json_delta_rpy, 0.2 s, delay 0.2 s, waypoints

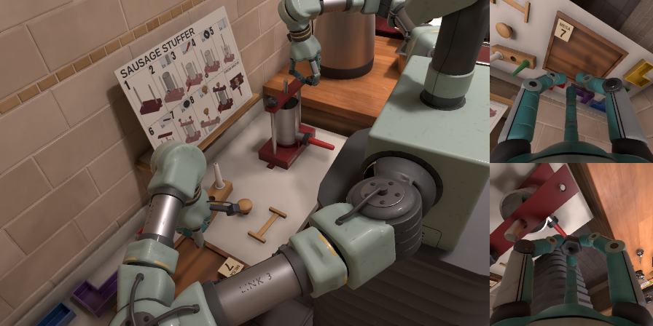R 421 -388 282, -16 -14 -98, -92 -35 20, 27, tips 0 -22 146, 19 10 145, -18 11 146. L 409 257 257, 13 -8 -99, -77 62 -15, 17, tips 0 17 146, 14 -9 146, -14 -8 146. Base. Camera 1 602 921, 43 -60 -68, -85 -51 -10

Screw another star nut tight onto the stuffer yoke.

{"right": {"position": {"x": 62.7, "y": -46.4, "z": 0.0}, "rotation": {"roll": 7.6, "pitch": -8.6, "yaw": 15.5}, "grip": 0.09, "thumb": {"thumb_x": 0.0, "thumb_y": 19.5, "thumb_z": -9.8}, "index": {"index_x": -23.9, "index_y": -13.4, "index_z": -15.0}, "middle": {"middle_x": 23.2, "middle_y": -14.7, "middle_z": -14.0}}, "left": {"position": {"x": 0.3, "y": 0.5, "z": -0.2}, "rotation": {"roll": -0.3, "pitch": -0.7, "yaw": 0.0}, "grip": 0.11, "thumb": {"thumb_x": 0.0, "thumb_y": -0.8, "thumb_z": 0.1}, "index": {"index_x": -0.3, "index_y": 0.4, "index_z": 0.3}, "middle": {"middle_x": 0.3, "middle_y": 0.4, "middle_z": 0.3}}}
